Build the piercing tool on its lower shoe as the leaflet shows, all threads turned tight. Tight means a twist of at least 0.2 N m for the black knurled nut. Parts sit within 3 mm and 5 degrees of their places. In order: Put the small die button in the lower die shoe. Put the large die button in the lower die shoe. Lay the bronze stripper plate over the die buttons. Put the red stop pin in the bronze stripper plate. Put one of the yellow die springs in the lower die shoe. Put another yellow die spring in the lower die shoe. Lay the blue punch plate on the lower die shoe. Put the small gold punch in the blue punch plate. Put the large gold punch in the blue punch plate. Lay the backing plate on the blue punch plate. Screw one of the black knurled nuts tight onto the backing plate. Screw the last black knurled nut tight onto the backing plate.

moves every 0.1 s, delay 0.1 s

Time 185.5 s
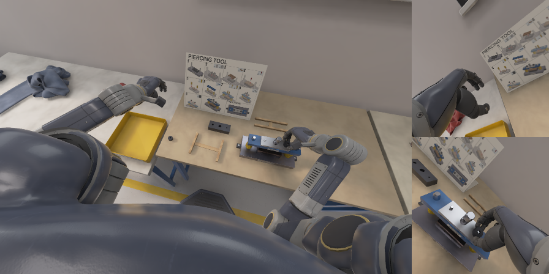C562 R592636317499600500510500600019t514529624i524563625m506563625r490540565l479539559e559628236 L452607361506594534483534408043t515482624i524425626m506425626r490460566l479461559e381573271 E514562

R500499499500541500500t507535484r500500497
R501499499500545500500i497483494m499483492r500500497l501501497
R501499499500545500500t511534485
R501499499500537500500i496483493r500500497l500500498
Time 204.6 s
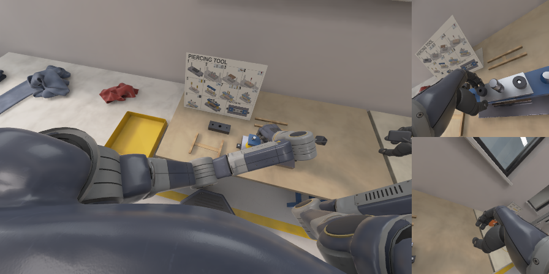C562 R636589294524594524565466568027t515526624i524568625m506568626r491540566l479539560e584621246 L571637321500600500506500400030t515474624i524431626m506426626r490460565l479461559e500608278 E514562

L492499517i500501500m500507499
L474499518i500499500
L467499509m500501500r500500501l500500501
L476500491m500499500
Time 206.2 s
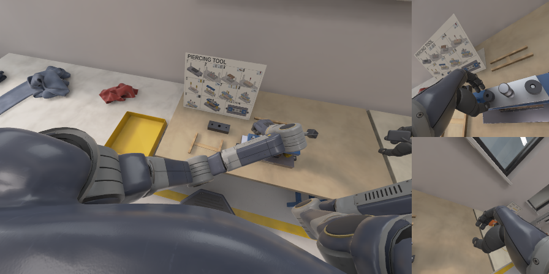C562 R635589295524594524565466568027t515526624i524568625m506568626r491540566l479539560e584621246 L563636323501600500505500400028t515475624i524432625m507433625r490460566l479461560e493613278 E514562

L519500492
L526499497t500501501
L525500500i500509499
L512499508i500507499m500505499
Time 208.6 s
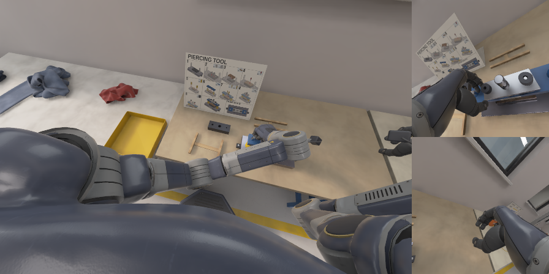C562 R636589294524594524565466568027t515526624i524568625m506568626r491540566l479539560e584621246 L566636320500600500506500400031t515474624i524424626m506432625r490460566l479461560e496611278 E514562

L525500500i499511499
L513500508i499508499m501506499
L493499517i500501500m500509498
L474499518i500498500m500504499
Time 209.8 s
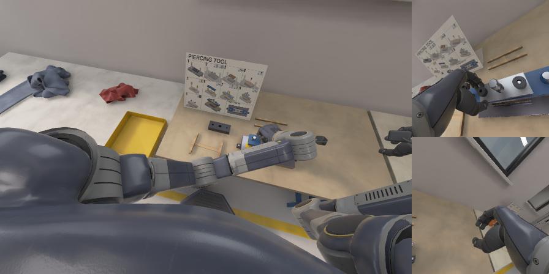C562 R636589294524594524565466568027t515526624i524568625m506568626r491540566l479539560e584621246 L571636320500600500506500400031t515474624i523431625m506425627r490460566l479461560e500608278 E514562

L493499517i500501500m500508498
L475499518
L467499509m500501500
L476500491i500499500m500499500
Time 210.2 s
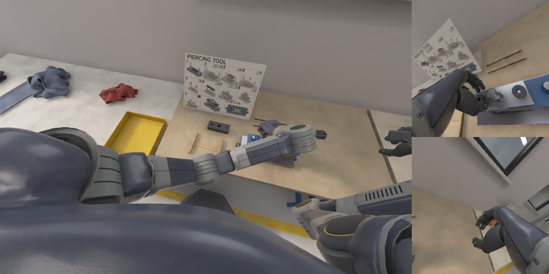C562 R635590295524594524565466568027t515526624i524568625m506568626r491540566l479539560e583621247 L567636326501600500505500400031t520480625i524433625m506433625r490460566l479461560e494612281 E514562

L493500476t495493499
L510500479t499498500
L519500491
L527499496
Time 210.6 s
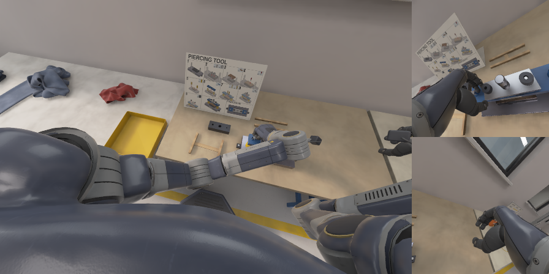C562 R636589294524594524565466568027t515526624i524568625m506568626r491540566l479539560e585621246 L566636320500600500506500400030t514474624i523425626m506432625r490460566l479461560e496611278 E514562

L526500500i500510499
L512499508i500508499m501506499
L493499517i500501500m500508499
L475499517
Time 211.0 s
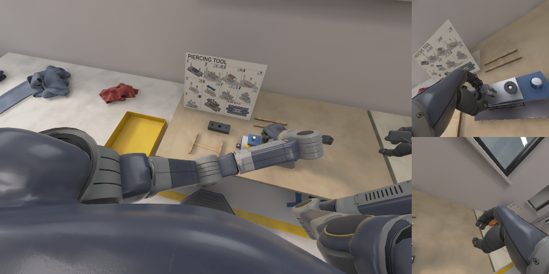C562 R635590294524594524565466568027t515526624i524568625m506568626r491540566l479539560e583621246 L572636323500600500506500400026t515474625i524435625m506431625r490460566l479461560e499608280 E514562

L467500509m500501500
L476500491i500499500m500499500
L493500476t496493498i500499500
L510500479t499497499
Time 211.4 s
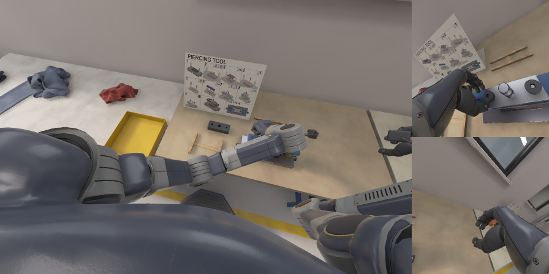C562 R635589295524594524565466568027t515526624i524568625m506568626r491540566l479539560e584621246 L564636323501600500505499400028t515475625i524433625m506433625r490460566l479461560e493613278 E514562

L519499491t500499500
L526499497t500501500i500506499
L526500500i500510499
L513500508i500507499
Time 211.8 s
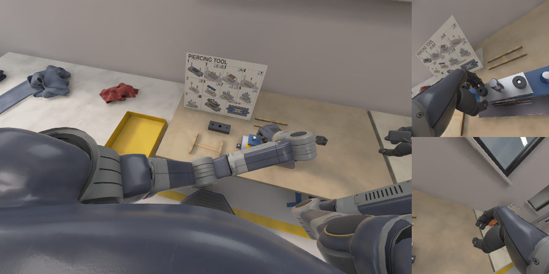C562 R636589294524594524565466568027t515526624i524568625m506568626r491540566l479539560e584621246 L571636320500600500506500400031t514474624i524431625m506426627r490460566l479461560e500608278 E514562

L493499517i500501500m501508498
L474499517i500499500
L467499509i500498500m500501500
L476500491t497496500m500499500
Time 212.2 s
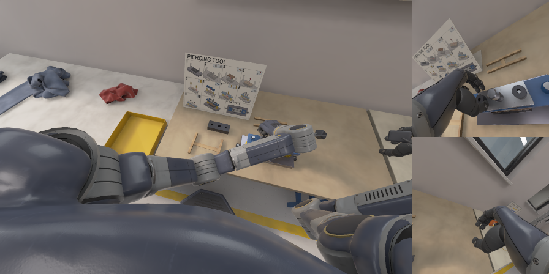C562 R635590295524594524565466568027t515526624i524568625m506568626r491540566l479539560e583621247 L567636326501600500505500400032t519480625i524433625m507433625r490460566l479461560e494612281 E514562

L493500476t496492499
L510500478t499497500
L520499491
L527499497t501501500
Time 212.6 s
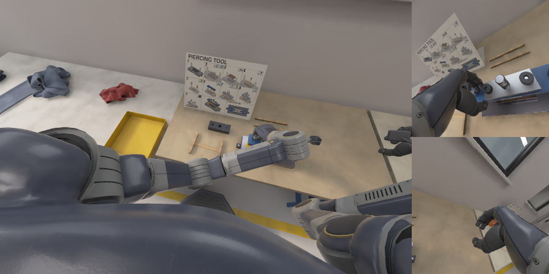C562 R636589294524594524565466568027t515526624i524568625m506568626r491540566l479539560e585621246 L566636320500600500506500400030t514474624i523425626m507432625r490460566l479461560e496611278 E514562

L526500500i500510499
L514499508i500509499
L498499516i500502500m500508499
L491499514i500499500
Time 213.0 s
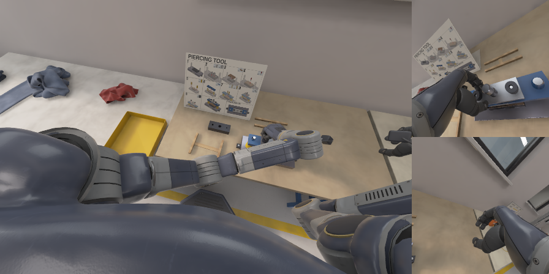C562 R635590294524594524565466568027t515526624i524568625m506568626r491540566l479539560e583621246 L573637323500600500506500400027t515475624i524435625m507431625r490460566l479461560e499608280 E514562

Lm500501500
Lm500499500
Lt499499500i500499500
L497499500t498498500
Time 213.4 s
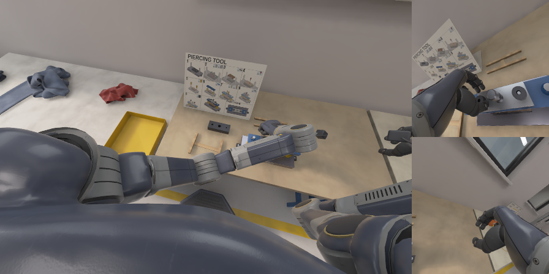C562 R635589295524594524565466568027t515526624i524568625m506568626r491540566l479539560e584621246 L571636326500600500505500400028t516476624i524433625m506433625r490460566l479461560e499608281 E514562

L483499503
L471500503t498497500
L476500489t494495499
L489500476t490491498
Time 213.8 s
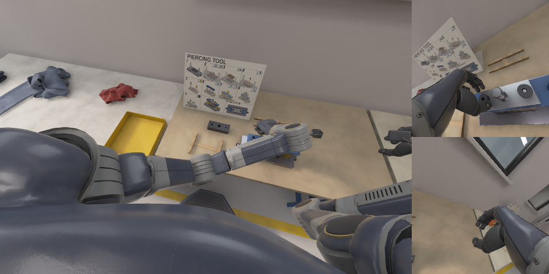C562 R635590295524594524565466568027t515526624i524568625m506568626r491540566l479539560e583621247 L564636326500600500506500400033t519480625i524432625m506432625r490460566l479461560e492613280 E514562

L508499479t497496499
L519500492t501500500
L527500497t502502501i500506500
L527499499i501509499
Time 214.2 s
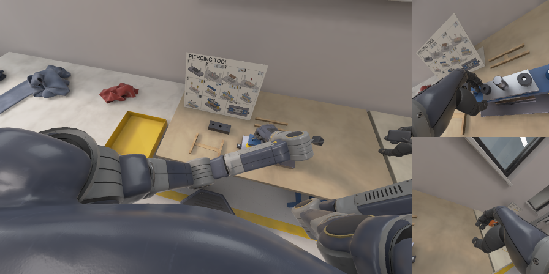C562 R636589294524594524565466568027t515526624i524568625m506568626r491540566l479539560e585621246 L569637320500600500507500400030t514473624i524425626m506432625r490460566l479461560e499610278 E514562

L514498508i500508499
L494499517i500502500m501508498
L475499517i500499500
L467499509i500498500m500501500
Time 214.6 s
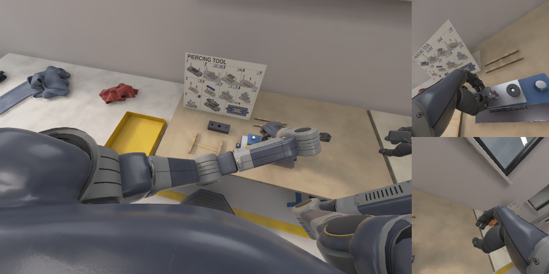C562 R635590294524594524565466567027t515526624i524568625m506568626r491540566l479539560e583621247 L570636326500600500505500400027t516475625i524434626m506432625r490460566l479461560e496610281 E514562

L476500490t496497499m500499500
L491500476500498501500t492492498
L509500479500493501500
L518500493500486500500t500499500
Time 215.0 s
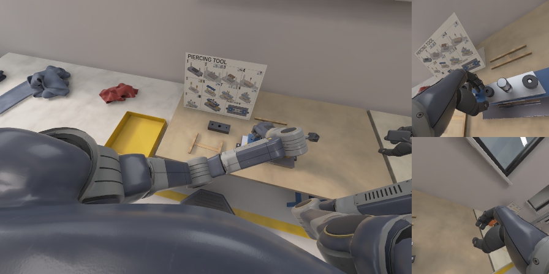C562 R635589295524594524565466568027t515526624i524568625m506568626r491540566l479539560e584621246 L564636320500600500508500400028t515474624i524429626m507432625r490460566l479461560e496612278 E514562

L516500503500483500500t501501500
L508499508500483500500i500508499
L501499506500489500500i500507499
Lm500501500
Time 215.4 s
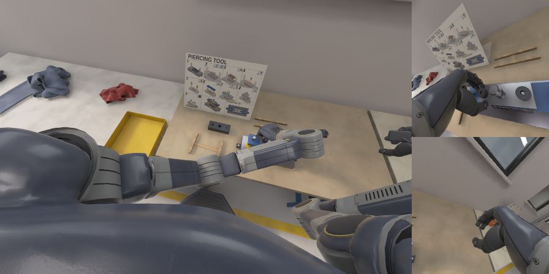C562 R635590294524594524565466568027t515526624i524568625m506568626r491540566l479539560e584621246 L568637323500600500532500405027t515474624i524432625m507432625r490460566l479461560e503605279 E514562

Li500499500
hold
hold
hold
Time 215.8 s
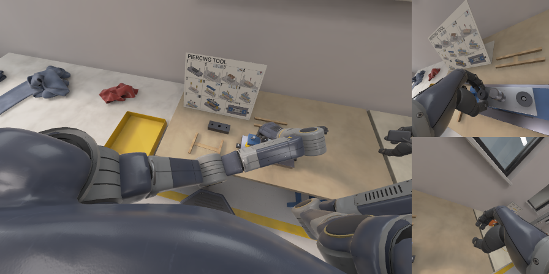C562 R635589294524594524565466568027t515526624i524568625m506568626r491540566l479539560e584621246 L568637323500600500533500406027t515474624i524432625m506432625r490460566l479461560e503605279 E514562

L500499500
L500500501
hold
hold
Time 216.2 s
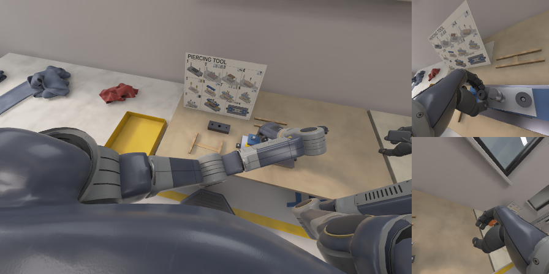C562 R635590295524594524565466568027t515526624i524568625m506568626r491540566l479539560e584621246 L569637323499600500533500406027t515474624i524432625m506432625r490460566l479461560e503604279 E514562

hold
hold
L498498498500502499500t500496500i500505500m500505500
L497498498500504499500
L497498499500505500500i500505500m500505500
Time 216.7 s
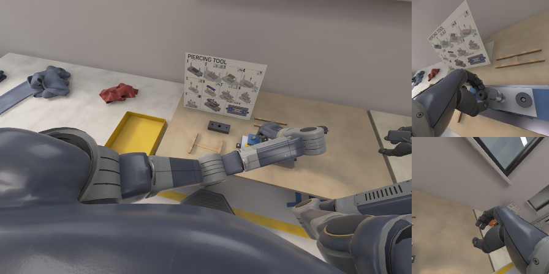C562 R635590295524594524565466568027t515526624i524568625m506568626r491540566l479539560e584621246 L568637323500600500531500405023t515473624i524435625m507434625r490460566l479461560e502606279 E514562

L498499499500506500500t500499501i500501500m500499500
L499499498500510500500t501488497i499507498m499506497r500500499l500500499
L499499498500517500500t502475490i498513495m499513494r500500497l501500497
L499499499500530500500t504466485i497518493m499518492
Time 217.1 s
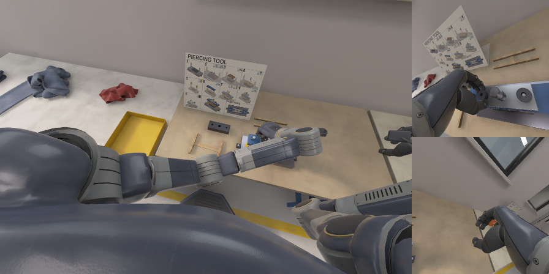C562 R635590294524594524565466568027t515526624i524568625m506568626r491540566l479539560e584621246 L568636323500600499518499402019t516470624i524436626m506436625r490460566l479461559e498609279 E514562

L499499499500541500500i497518493r500500497l501499497
L499499499501545499500t501468486i497519493r500500497l501500497
L500498499501545499500t498468485
L501498498500537499500t495468485i498520492r500500497l500500498
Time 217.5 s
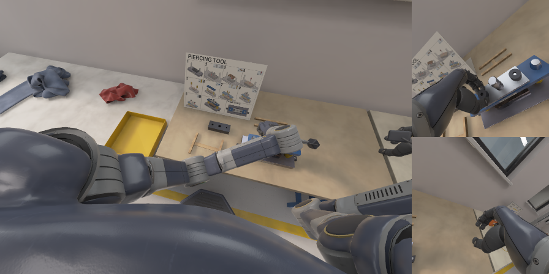C562 R636589294524594524565466568027t515526624i524568625m506568626r491540566l479539560e584621246 L568637323500600500460500408015t523468624i523436625m505440624r490460562l479461556e486617281 E514562

L502498498500526499500t492468485i498521492m500512494l500500498
L502498497500514499500t489469486r500499497l500500498
hold
Lt486470486r500499498l500499498
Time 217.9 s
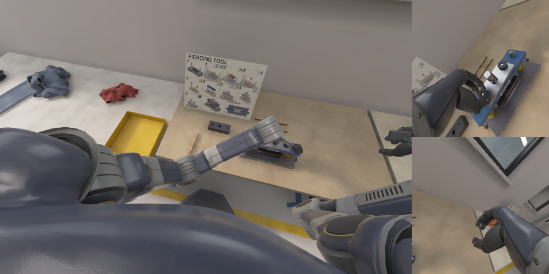C562 R636589294524594524565466568027t515526624i524568625m506568626r491540566l479539560e584621246 L568637323500600500434500425013t526467623i524436625m504442624r490460559l479461553e483618282 E514562

hold
Lt485470485m502511494r500499498
hold
Lt490475490i497516495m501509496l500499500
